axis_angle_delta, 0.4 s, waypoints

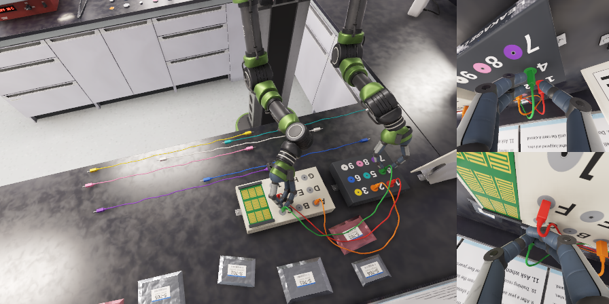R 729 -273 92, 67 -16 -73, -16 92 -35, 0, tips 0 -6 144, 12 -2 143, -12 9 145. L 686 143 87, 51 -15 -85, 50 85 15, 20, tips 0 19 145, 12 -18 146, -12 -18 146. Base. Camera 972 -470 920, -51 7 -86, 24 97 -6

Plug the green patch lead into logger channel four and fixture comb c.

right position: 0.0 -0.1 -0.8; rotation: 0.93 -0.02 0.37 0.2; thumb: 0.0 1.3 -0.6; index: 0.0 -0.4 -0.2; middle: 0.0 -1.0 -0.4
left position: 0.0 0.1 0.0; gripper: 2.0; thumb: 0.0 -0.1 -0.1; index: 0.0 0.1 0.0; middle: 0.0 0.0 0.0
base: 0.1 -0.1 0.0
